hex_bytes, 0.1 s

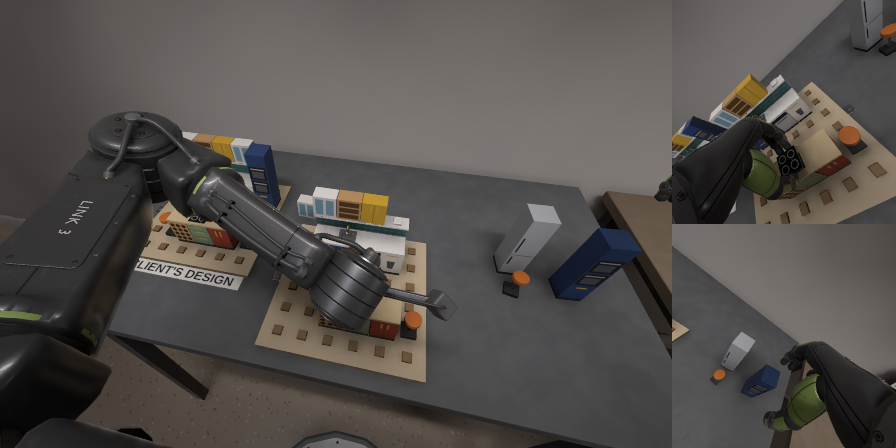R 469 277 271, -1 100 1, 21 -1 98, 74, tips 15 3 124, 24 91 125, 6 91 125, -10 40 66, -21 39 60. L 42 461 256, -4 100 1, -21 0 -98, 34, tips 15 -22 124, 24 -71 125, 6 -71 126, -10 -42 59, -21 -41 54. Base. Head 12 47. Camera 576, 0 73 68, 100 0 0

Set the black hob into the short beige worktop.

80080080080080080039A8008008008008008008008008008008008008008008008017FD81D800800800CBB800800800800800800800800800800800800800800800800800800800800
